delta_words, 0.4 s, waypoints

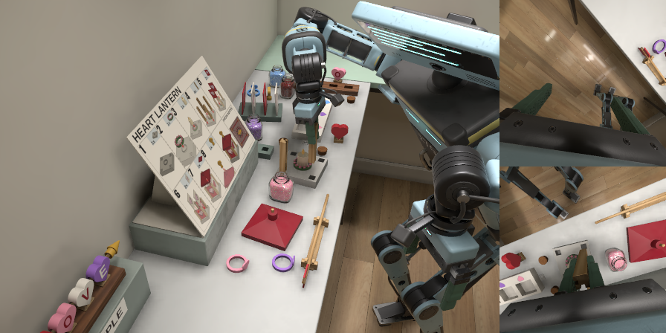R 156 718 1048, 13 99 -5, -43 1 -90, 18. L 282 621 494, 0 100 0, -22 0 97, 110. Base. Camera 889, -2 61 79, 100 3 0

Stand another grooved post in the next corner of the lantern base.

R right 2 down 40 near 1 tipnear 1 ccw 1 close 18 L right 0 B500500500
